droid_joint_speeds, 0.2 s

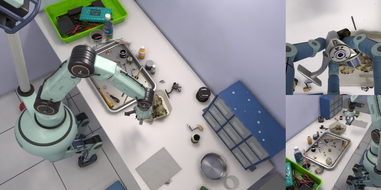R joints 38 18 109 10 45 -91, 344 -276 140, 0 1 -100, 69 73 1, 27, tips 0 -20 145, 21 12 145, -17 11 145. Torso joints 197. Camera -45 -685 1513, 30 34 -89, 83 -55 7

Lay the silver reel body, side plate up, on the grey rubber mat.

[0.39, 0.30, -0.36, 0.05, 0.12, 0.29, 0.92, 0.000, 0.000, 0.000, 0.000, 0.000, 0.000, 0.000, 0.000, 0.000, 0.000]
